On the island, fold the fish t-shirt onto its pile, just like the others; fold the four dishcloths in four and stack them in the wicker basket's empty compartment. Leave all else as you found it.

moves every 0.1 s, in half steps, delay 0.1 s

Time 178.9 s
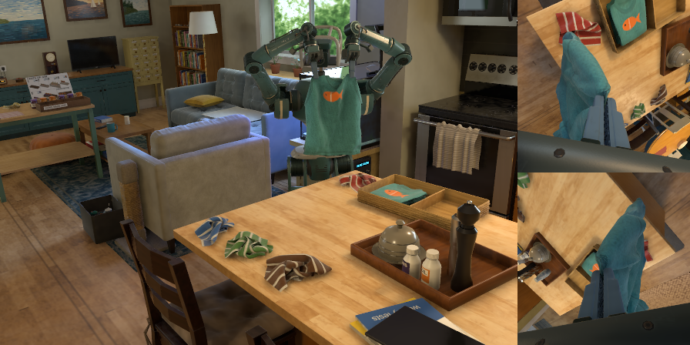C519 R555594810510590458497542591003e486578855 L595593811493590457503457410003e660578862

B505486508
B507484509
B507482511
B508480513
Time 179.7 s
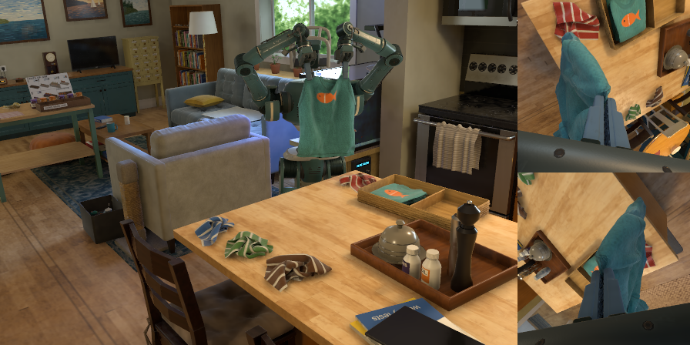C519 R547594802513590459491542590003e474578841 L587593806496590457510457410003e646578861

B511471518
B512469519
B513468520
B514467520
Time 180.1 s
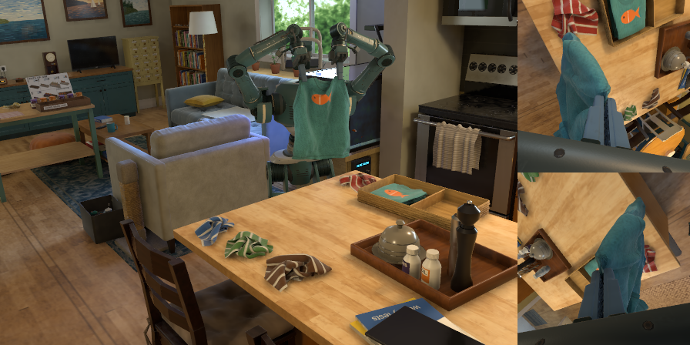C519 R541594795515590460485542589003e466578829 L580593801498590457515457411003e636578860

B514466521
B514464522
B515463523
B515463523
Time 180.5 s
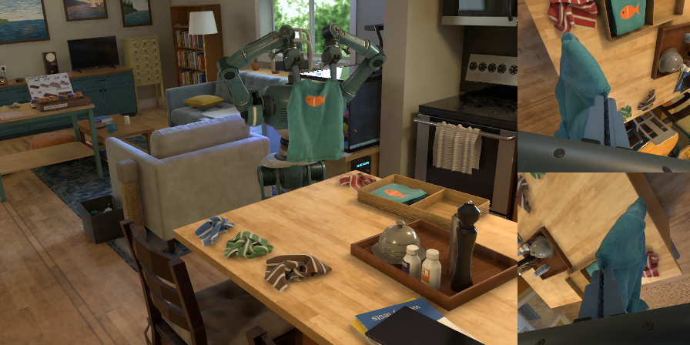C519 R533594786518590461479542588003e456578815 L572593795501590457521457412003e624578857

B516462524
B516461524
B516461524
B516461524
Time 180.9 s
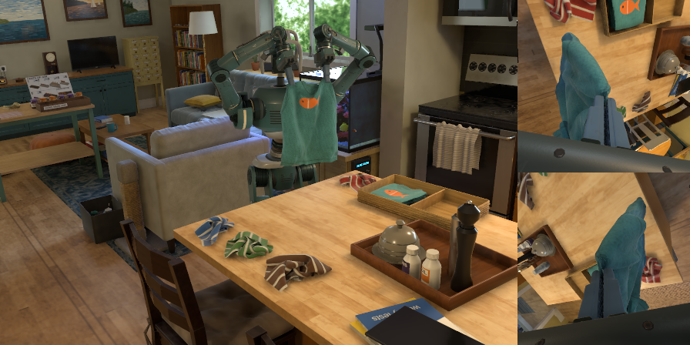C519 R526594776521590462473542587003e447578799 L565593787504590457527457414003e612578853

B516461525
B516461525
B516461524
B515462523
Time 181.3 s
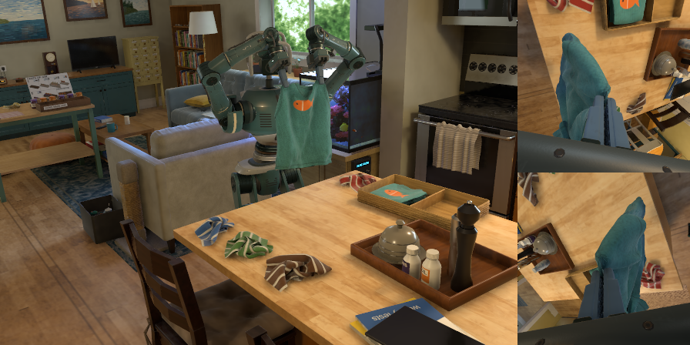C519 R520594765524590464467542584003e439578782 L557593779507590457534457416003e599578848

B515462524
B515463523
B515464523
B514465522
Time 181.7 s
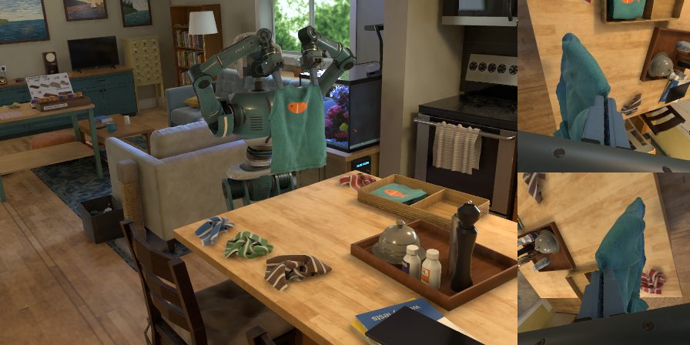C519 R515594754526590466461542582003e433578765 L551593771510590458539457419003e588578843

B514466521
B514467521
B513468520
B512469519
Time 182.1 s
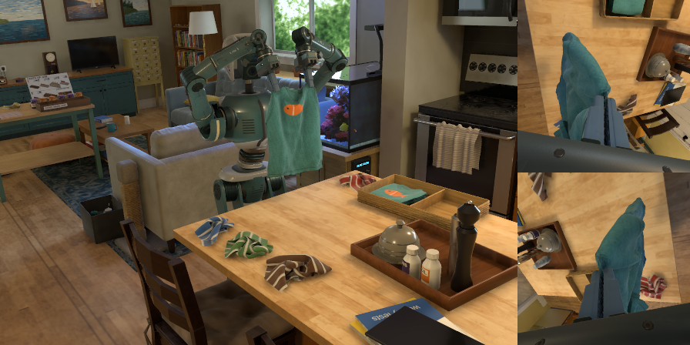C519 R511594744528590468455542579003e429578750 L546593763513590459545457421003e578578838

B511471517
B511473516
B510475516
B509477515
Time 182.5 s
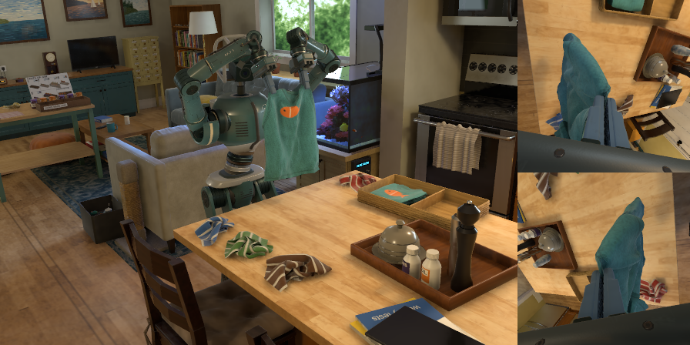C519 R508594735530590469451542576003e426578737 L541593757515590459549457424003e570578833

B508479513
B508481512
B507483511
B506485509
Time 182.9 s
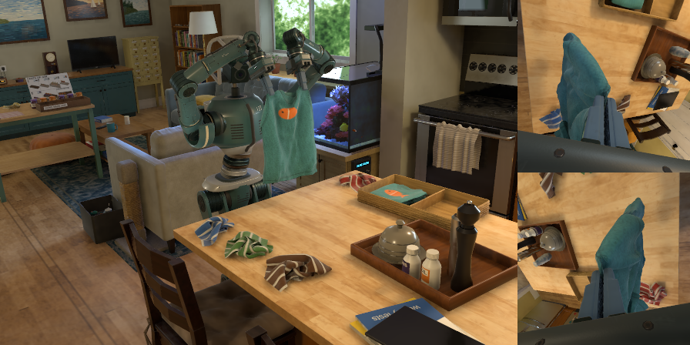C519 R506594729531590470448542574003e424578728 L539593752517590460552457426003e565578829

B505487508
B504490506
B503492505
B502495503
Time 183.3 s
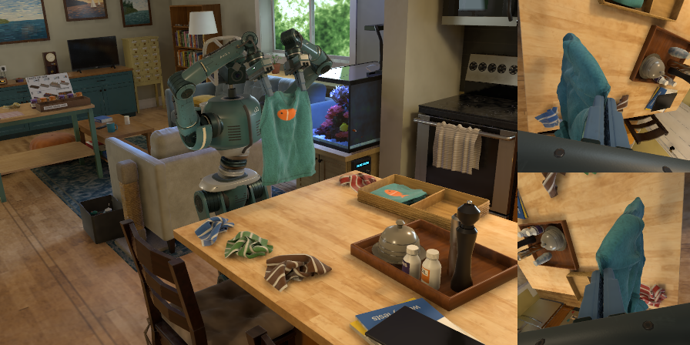C519 R505594725532590471446542573003e423578723 L537593748518590461554457427003e562578827

B501497502
hold
hold
hold
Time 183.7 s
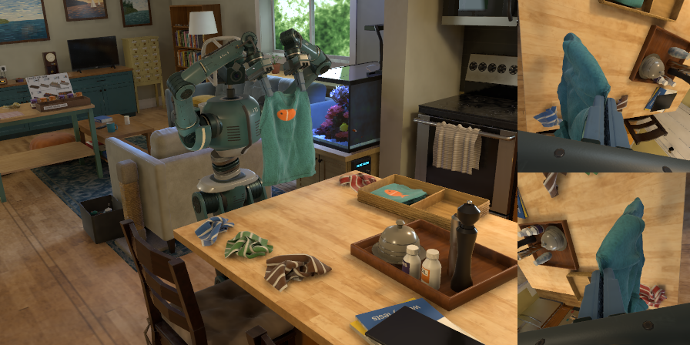C519 R505594725532590471446542573003e423578722 L537593748518590461554457427003e561578827

hold
hold
hold
hold
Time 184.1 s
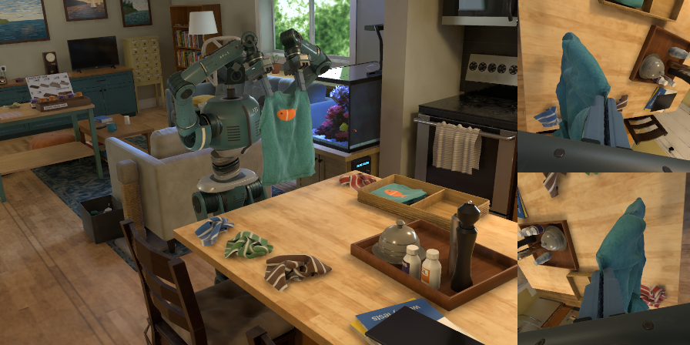C519 R505594725532590471446542573003e423578722 L537593748518590461554457427003e561578827

hold
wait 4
R498502502 L498502502
R484514511500500502500 L491514518502500502500
R470526522503502504500 L485526536504500501500
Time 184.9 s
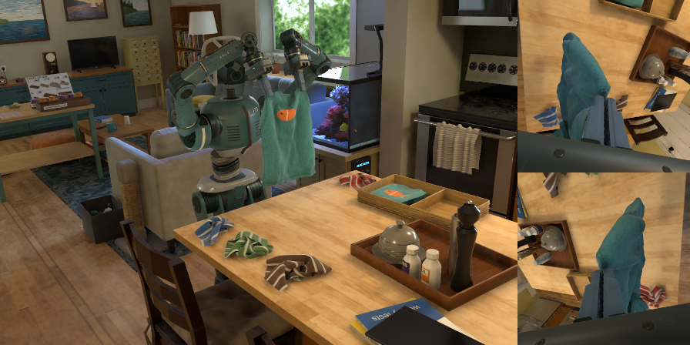C519 R504595725532590471446542573003e422579722 L537594749518590461554458427003e562578828

R463530528503502506500 L482530542506500501500
R463530528503500506500 L482530542507500503500
R463532528503500506500 L484532542507498503500
R462532526504502507500 L484532542507498503500e509502523
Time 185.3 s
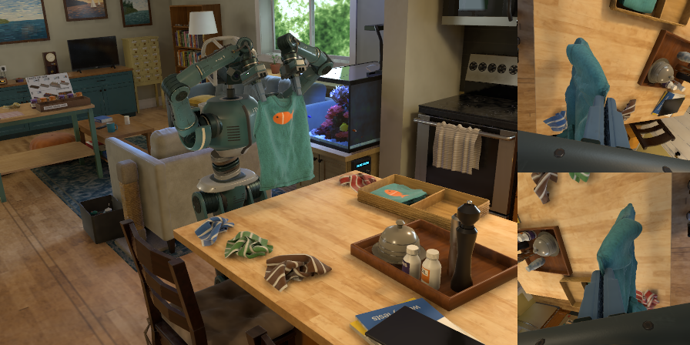C519 R496601731529592473445539574003e416581720 L533601758517592464555461426003e565580832

R463532528504502507500 L482530542506500501500e507502523
R467528527503500506500 L483528540506500501500e506504519
R478518514503500504500 L491518524
hold
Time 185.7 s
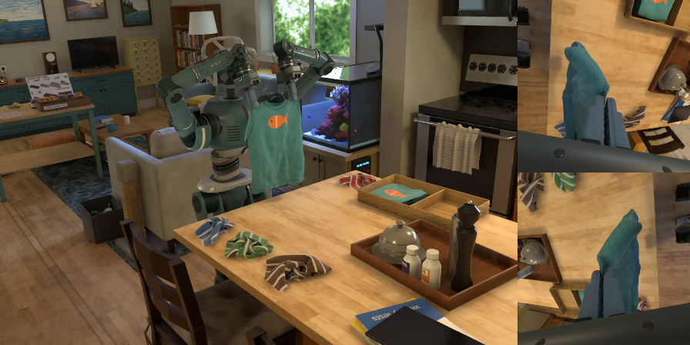C519 R489608737525594475444535575003e412582719 L529607766516593468555465424003e567580837

hold
L500500500502500500500
hold
R500500500
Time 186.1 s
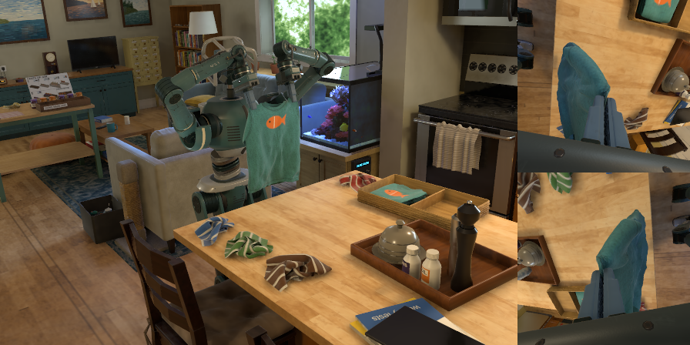C519 R489608737524594476444534576003e412582719 L529608767516594469555466424003e567580836

L502500500
hold
hold
hold
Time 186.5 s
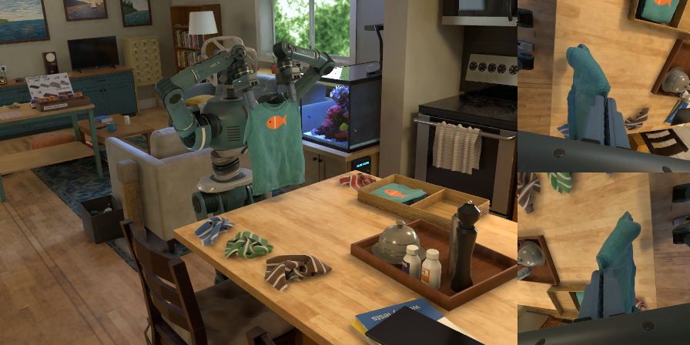C519 R489608737524594475444534576003e412582719 L529608766516594469555466424003e567580836

hold
hold
hold
hold
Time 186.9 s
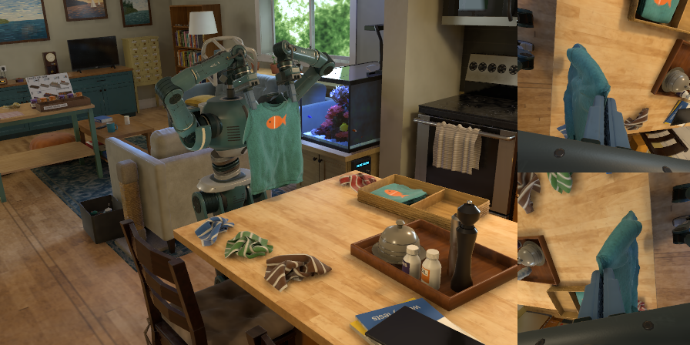C519 R489608737524594475444534576003e412582719 L529608766516594469555466424003e567580836

hold
hold
hold
hold
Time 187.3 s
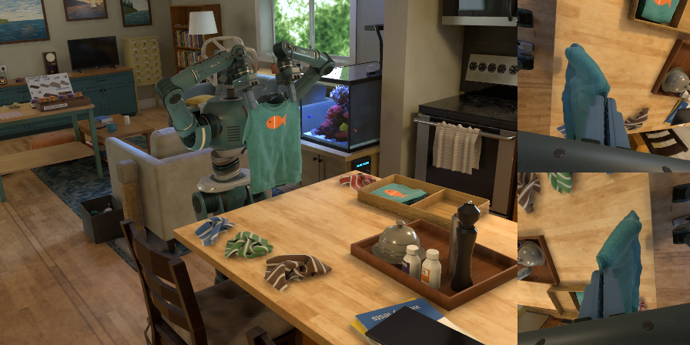C519 R489608737524594475444534576003e412582719 L529608766516594469555466424003e567580836

hold
hold
hold
R498522502502500500500e493504497 L499522504500500502500
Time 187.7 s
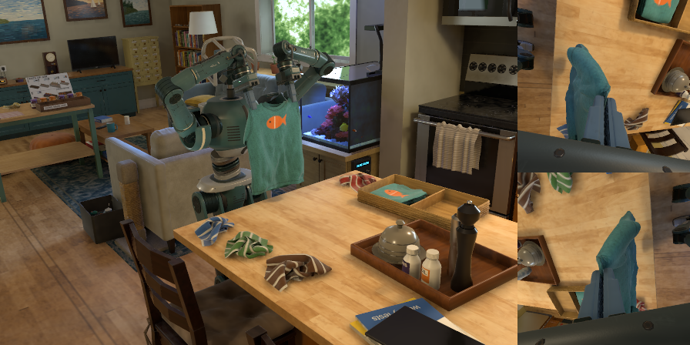C519 R489608737524594475444534576003e412582719 L529608766516594469555466424003e567580836

R499544506e490510492 L499544506501500504500
R499552506502500502500e494514489 L499552506
R499552504504500501500e497516486 L499550506503500504500
R499552504504500501500e497516486 L500550508
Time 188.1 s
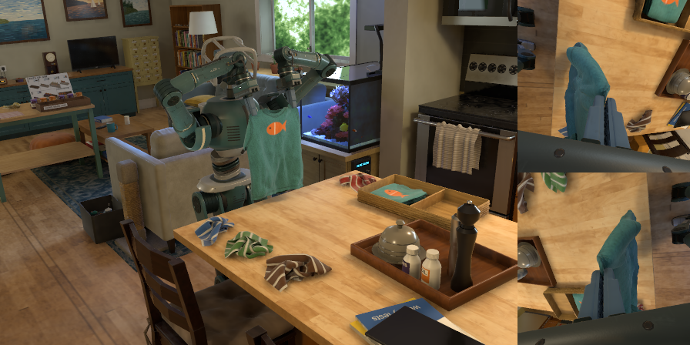C519 R489617738524594477444533576003e411585717 L529617768514594470556467424003e570584837

R500550502504500501500 L501550504503502504500
R513548485 L513548485503502504500
R528544464505500503500 L528544466505500503500
R534544455505500505500 L534544455505500503500
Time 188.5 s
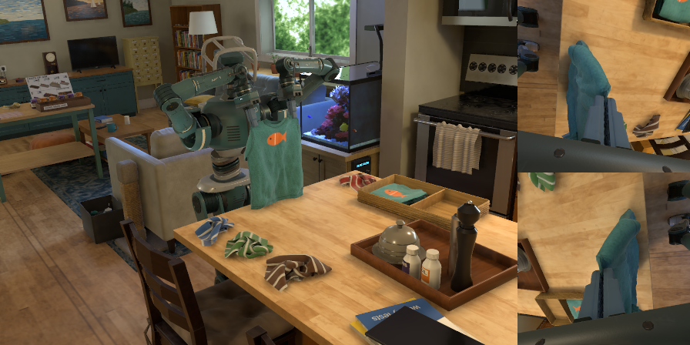C519 R490628737523595480444530577003e412589713 L531627766512595472556470423003e574589835

R534544455505500505500 L533544453505500503500e509520474
R532542457505500503500 L532542457505500503500e507518474
R532542455505500503500 L530542457505500503500e507520472
R530546455 L530548457e507522472
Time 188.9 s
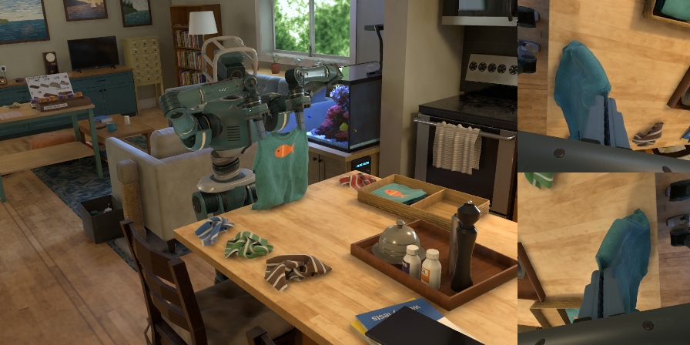C519 R498638727520597484443525578003e418595709 L538637756509597476557475422003e576594829

R531550459502500502500 L530552457502500502500
R529552462 L529552460502500502500
R529552460e518522490 L529552462502500502500
R529552460502500502500e521520492 L529552460
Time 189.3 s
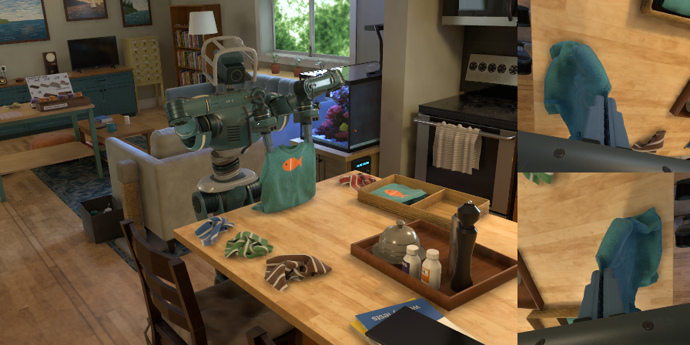C519 R504650717519597486443522579003e422601706 L545649747507597478557478421003e577600823

R529552460 L529552460502500502500
R529552460502500502500 L529552460
R529552460 L527554462502500502500
R531552461502500502500 L527554462e499524472
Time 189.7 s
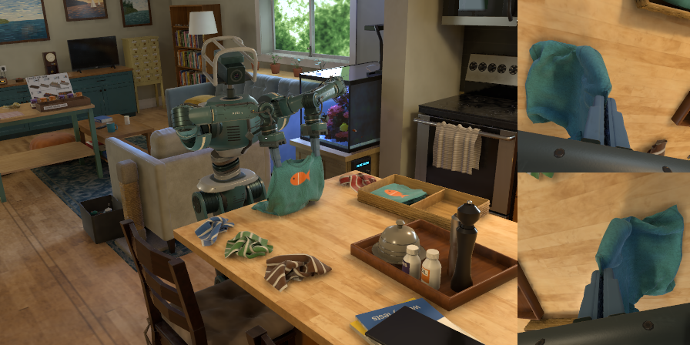C519 R511661708517598488442520579003e428607704 L551661738506598479558480421003e578606816

R531552459 L529552460500498502500e496524470
R529552460 L529552460502498502500e496530468
R529552460502500502500 L529554460502500502500e493530467
R529552462 L529554460
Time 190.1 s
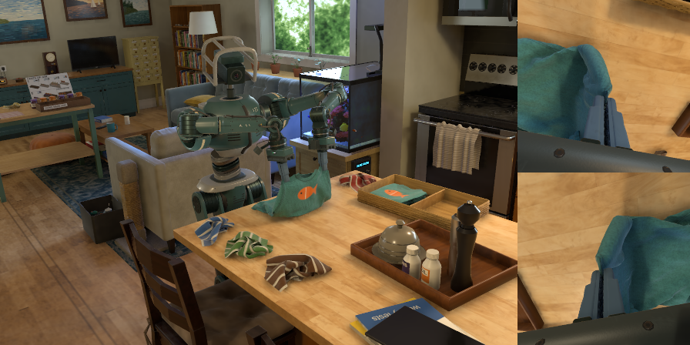C519 R517673700516598489442519579003e435614703 L557673729505598481558482421003e577612809

R529552462502500502500 L529552462502500502500
R529552460 L527552462
R529552460502500502500 L529554460
R529554460e540528508 L529554460502500502500
